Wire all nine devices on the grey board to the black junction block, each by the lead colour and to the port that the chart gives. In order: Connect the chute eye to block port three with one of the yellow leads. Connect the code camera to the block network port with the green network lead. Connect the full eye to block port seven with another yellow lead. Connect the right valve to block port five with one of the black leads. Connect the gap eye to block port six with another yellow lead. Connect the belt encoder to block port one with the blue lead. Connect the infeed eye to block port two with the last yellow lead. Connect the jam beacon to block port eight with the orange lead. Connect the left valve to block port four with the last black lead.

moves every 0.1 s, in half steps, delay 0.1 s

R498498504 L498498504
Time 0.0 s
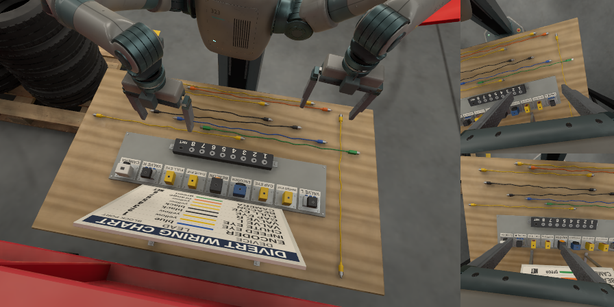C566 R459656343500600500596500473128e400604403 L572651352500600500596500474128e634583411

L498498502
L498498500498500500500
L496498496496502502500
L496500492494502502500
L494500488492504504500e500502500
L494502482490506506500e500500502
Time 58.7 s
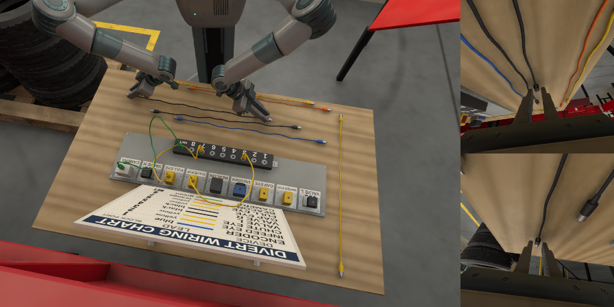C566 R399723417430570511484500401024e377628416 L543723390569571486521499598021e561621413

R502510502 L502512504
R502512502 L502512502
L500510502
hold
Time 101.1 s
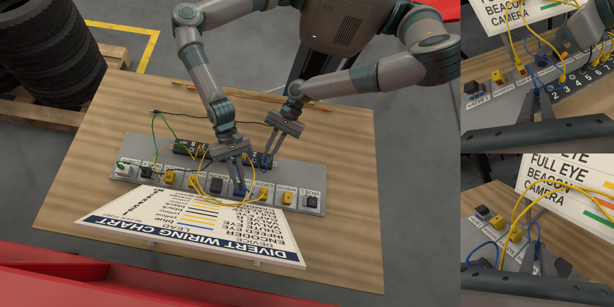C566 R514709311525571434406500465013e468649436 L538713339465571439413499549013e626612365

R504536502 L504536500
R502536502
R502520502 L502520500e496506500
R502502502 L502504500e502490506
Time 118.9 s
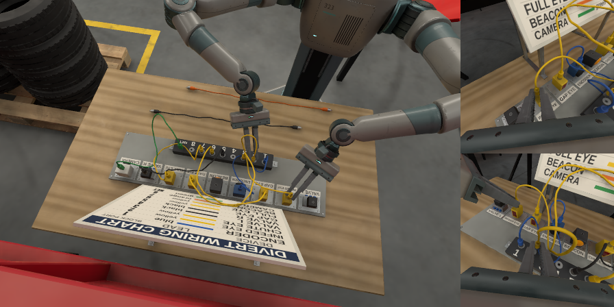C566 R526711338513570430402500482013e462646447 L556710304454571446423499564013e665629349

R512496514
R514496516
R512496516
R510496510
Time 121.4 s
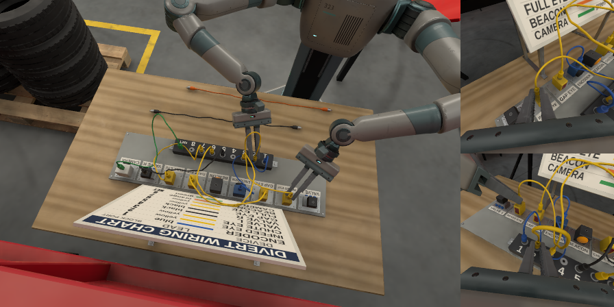C566 R528714341513570430402500482013e461648447 L556710304454570446423499564013e665629349

hold
hold
R502510502 L502516502
R502526502e504516492 L502530502
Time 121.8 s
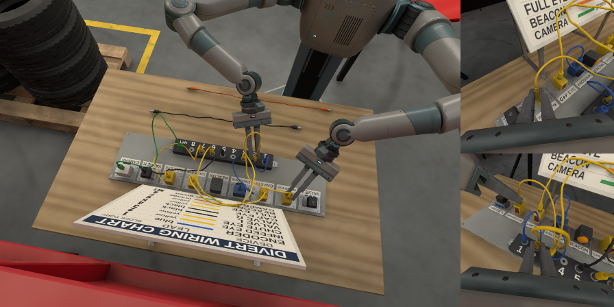C566 R528714341513571431402500482013e461648447 L556710304454571446423499564013e665629349

R502532502 L502536502
hold
R500518502506500500500 L502520502e490502500
R500504502 L502504502e490484504
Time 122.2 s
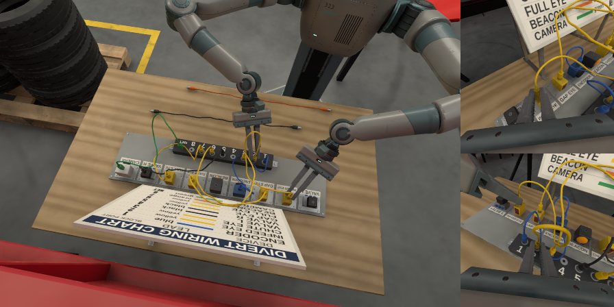C566 R528714341513568428402499482013e461649447 L556710304453568443423500564013e666632349

R500500502 L502500502e490478506
R502498502506500500511 L502498502504500496511e492486504
R502498504502500502500
hold
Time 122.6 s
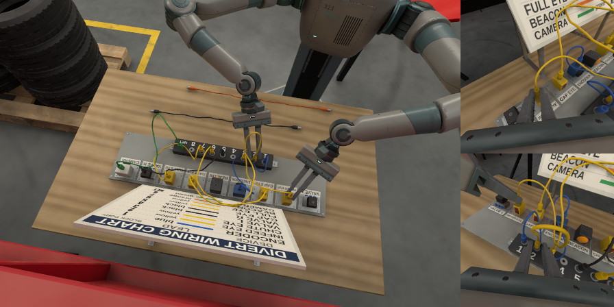C566 R528714340513571430402500482024e462647447 L556710304454570445423500564024e665629349

hold
hold
R502498502
hold
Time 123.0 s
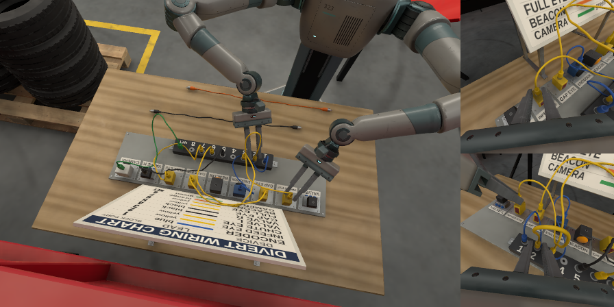C566 R528714341512571430402500482024e462647447 L556710305455570445423500564024e665629349

hold
hold
R500488512 L510486510
R496472528 L520472520502502500500
R492442562506494502500 L544442538506506496500
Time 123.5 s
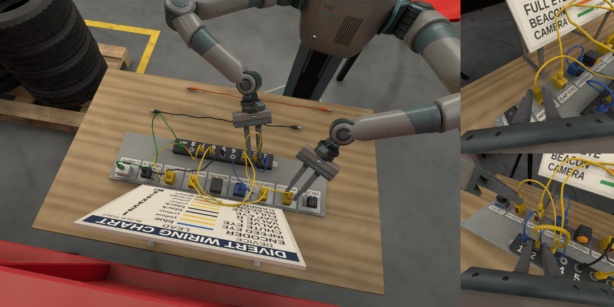C566 R528713341513571430402500482024e462647447 L556709305455570445423500564024e665629349

R486416592516488504500 L564420556512510490500e560422526
R477406616526480506500 L580414570520518482500e568406536
R469414624536472510500 L586424582526524474500e566410540
R457444624544464514500 L583452596532532466500e554432534
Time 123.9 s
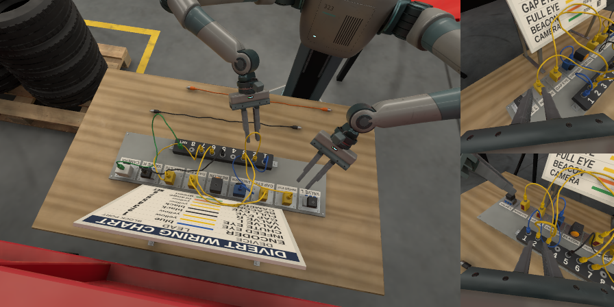C566 R525701356515577438403499475024e458638458 L567697314456577453427500569024e675618353

R445472618550458518500 L579478610534538460500
R433498612554454522500 L573502622536540456500
R425512608554454524500 L567514628534542452500
R421516606552454528500e504482502 L561520634532542450500e468488502
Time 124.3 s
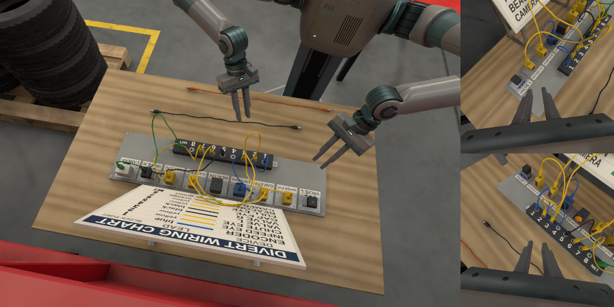C566 R515696375517592464412498453024e456629469 L579694331467591477443500582024e683609358

R419518604548454532500e506480496 L557524636528542448500e448484502
R415516604546454536500e508478492 L553524636526540446500e428482502
R413516602544454540500e508482490 L549524636522540446500e412484504
R409516600542454544500e508484490 L545522634518540444500
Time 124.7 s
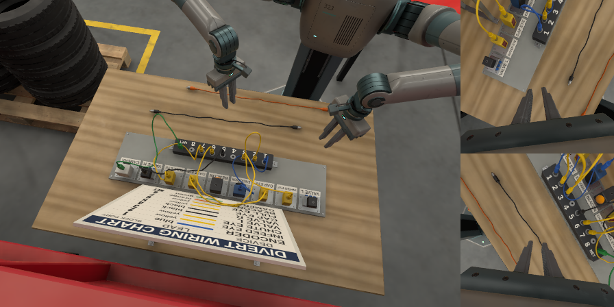C566 R502699392505600493427499432024e457626470 L589697353492600496463501593024e677606359

R409514598538454546500e506486496 L541522632516542444500
R407512596536454548500e502490502 L541520630512540442500
R407510594532454550500e500492508 L541518628510540442500
R408510590530456552500 L543518626506540442500
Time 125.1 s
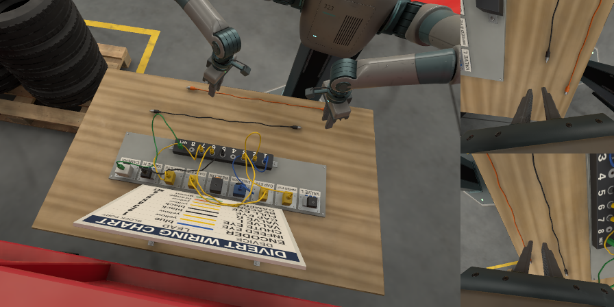C566 R487702407479597512447499415024e457624471 L595701374524597503486501599024e659602361

R408510586526456554500 L543518620502540444500
R416518578520458552500 L541526608498536446500
R426528568516462548500 L538536592496532452500
R444550552512470540500e492530498 L532554570496524460500
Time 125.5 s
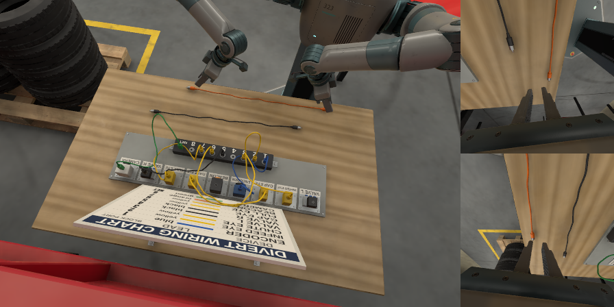C566 R472705421449585515470499404024e456625475 L602705394553585494509501600024e635602366

R460564536508478532500 L526568552496518468500
R476564524506484524500 L520568534498512478500
R484554516504490518500 L514556522498510484500e432550518
R492534512502494510500 L510534514
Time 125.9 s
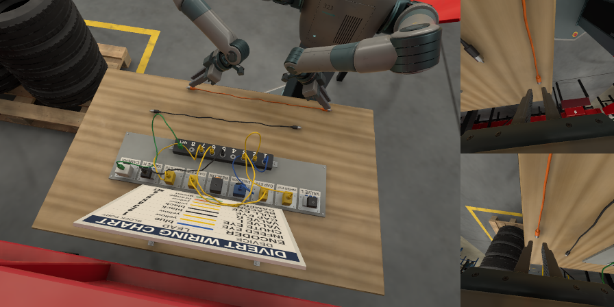C566 R465714427434574511482499402024e455630474 L605714402566574487519501598024e614611372

L506518508
hold
L504502502500500500500
R502498500
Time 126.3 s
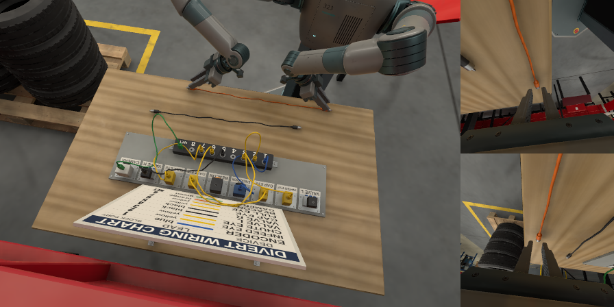C566 R463718428430571510485500401024e454633472 L606719403568571485522500598024e609615373

hold
hold
hold
R502508500500498502500 L504508500
R500520498 L506518500
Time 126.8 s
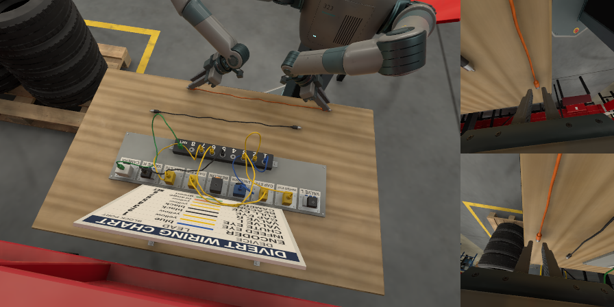C566 R463719428430571510485500401024e454633472 L606719403569571485522500598024e609615373

R500530498 L508528500500498500500e496532488
R500532498500498500500 L508530500e498542482
R500526500 L508526500e504544478
R502518502 L506520500e506544478
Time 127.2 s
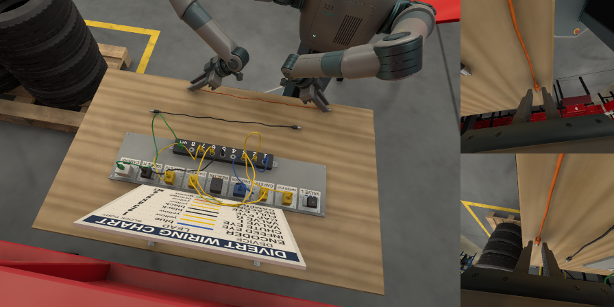C566 R463723428430570510486500401024e454635470 L607723403569571485521500598024e609619372

R502508502 L504510502500500500500e504528486
hold
hold
R502502500500500500476 L502500500500500500476
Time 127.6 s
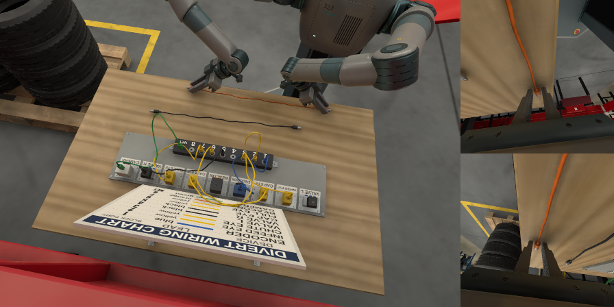C566 R463725428430570509486500401024e454636470 L608725403569571485521500598024e609623369

hold
hold
hold
L502500500
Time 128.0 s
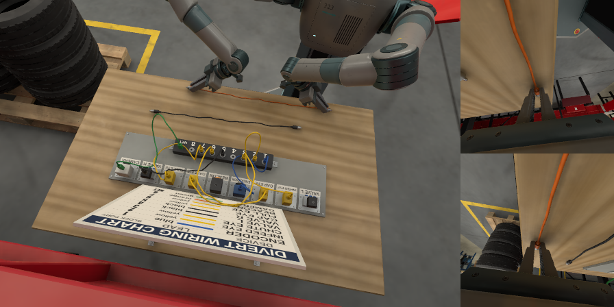C566 R463725428429570510486500401013e454636469 L608725403569571485521500598013e609624369

hold
hold
R506484498500500496500 L498482502500500504500
R512462496498502490500 L490460500502498510500
R518424490496510480500 L470418494504492520500
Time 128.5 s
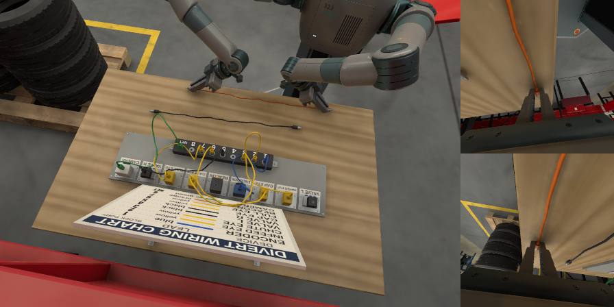C566 R463725427430571510486500401013e454636469 L607724403569571485521500598013e610623369

R522392484494520470500e500444558 L452386486506482530500
R520380472490534462500e504440554 L432368472504470538500
R514382458488544458500 L416370458504460542500
R510392448484552458500 L404376443502454546500
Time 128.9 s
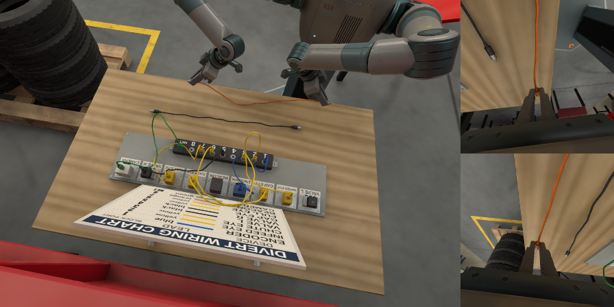C566 R466708424445582515474500403013e454629478 L599707400556582494510500600013e622611367

R508400440482554458500 L396384433498452546500
R508412434478554460500 L386396425494454548500e562456504
R510426428474552462500 L378410421492456546500e534468508
R510446422472548466500 L368428413490460544500e508482508
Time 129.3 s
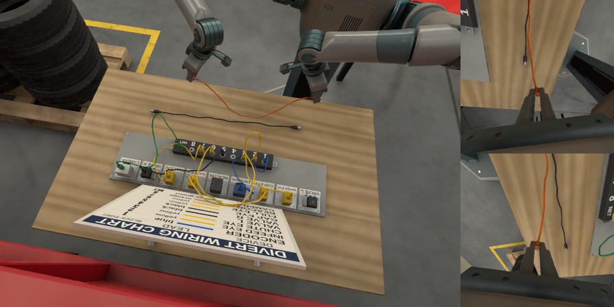C566 R467692414472594518446500416013e455623481 L581688389533594506482500598013e637601366

R510462416470544468500 L363444405488462542500
R510474412470542472500 L359456397484464540500
R510478408468540474500 L357462395482464540500
R510478408468540476500e502504486 L359464393480466538500
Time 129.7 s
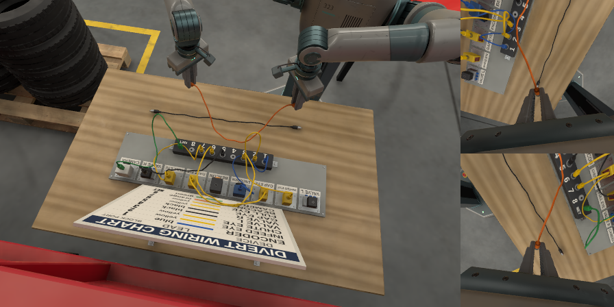C566 R468686400494600507426500433013e456622479 L557678373509599504461500592013e637598368

R508474408466540476500e502502490 L359466389478466538500
R508474408462540478500 L361472385476464538500
R507474404460540480500 L363480381472464538500
R507484400456540482500 L365498377470464538500
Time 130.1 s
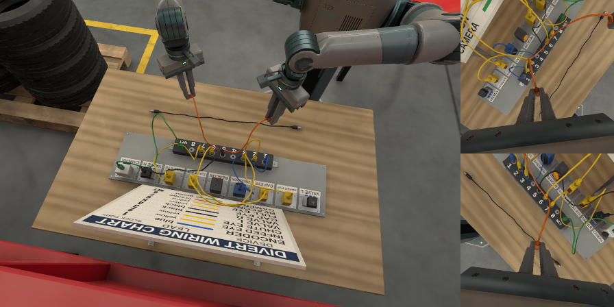C566 R469682384507599487412500452013e456622477 L534673355489599493443499582013e628601370

R505498398454538482500 L369518375466468538500e424542520
R503524400450532482500 L379550379462474540500
R503550404446524484500 L391576387458480542500
R502568408444518486500 L395594393456484542500
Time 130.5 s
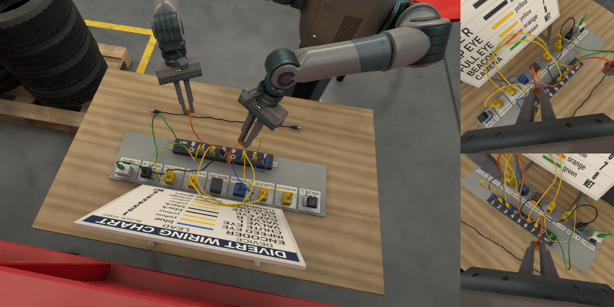C566 R469683367512591461404500471013e455627478 L512676334472592472429500571013e616607373

R504576412444516488500 L399598401456486540500e438592498
R504578428454512490500 L414592422464490532500e440602496
R502576450466508494500 L436584446474494522500e450606492
R504564472480504496500 L462568470484498514500e468582494
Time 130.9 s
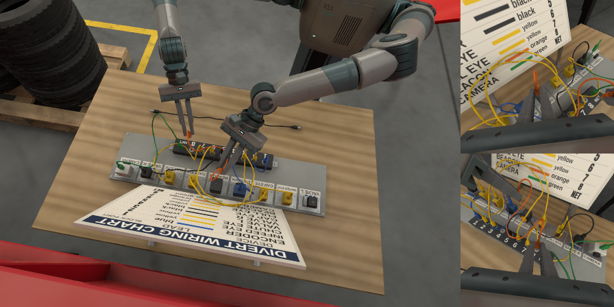C566 R469696353513576436402500480013e452638481 L496692318458576450424500565013e607619373

R504550490490502500500 L484554488e480560494
R506530498 L496534500e488540496
R504514502 L502518504e494528496
L502506504498500500500e494526496
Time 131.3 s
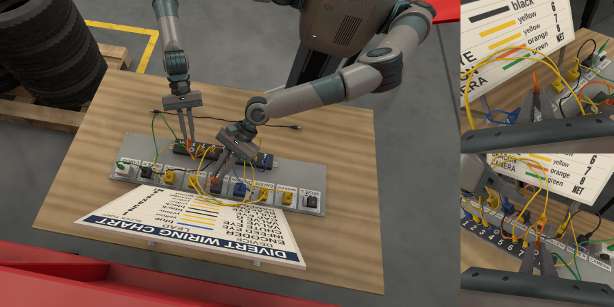C566 R469704350513571431402500482013e451643481 L493700315455571446423500564013e604629371

Le496518498
hold
hold
R504498502
hold
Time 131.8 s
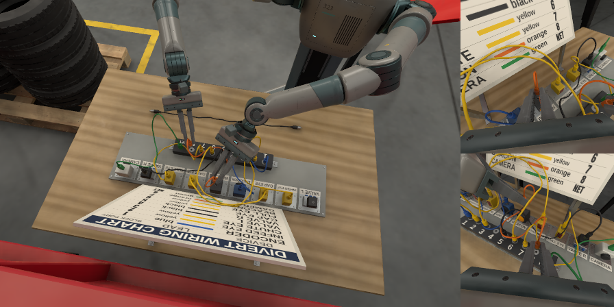C566 R469705351512571431402499482013e451643481 L493701315455571446423500564013e604631371

R502498502498500500500 L508500500
R500498502 L516504496
R498498502498502498500 L520512494
L518520494
L512524496
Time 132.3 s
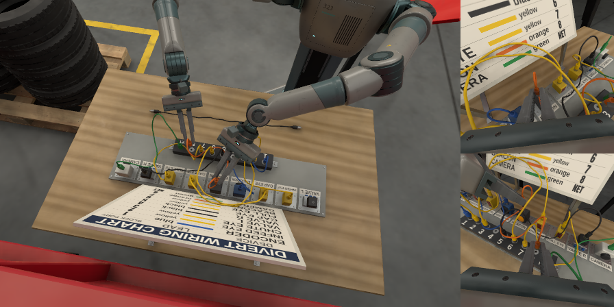C566 R469705351513571430402500482013e451644481 L494702315455571445423500564013e605631370

L506524500
L500518502
L496512506
R504500502 L492506508
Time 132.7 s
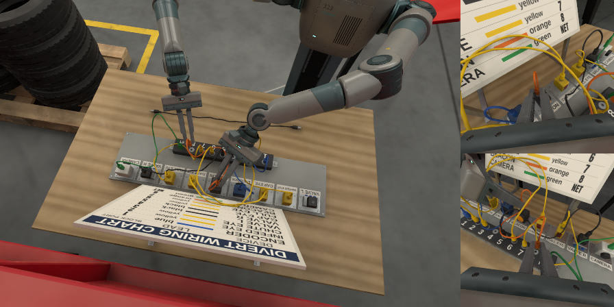C566 R469705351513570430402500483013e451644482 L495706314455571446423500564013e606633369

L488500510500498502500
R504504500 L486498512
R502506500 L484496512
R502508500 L486496512500500500500
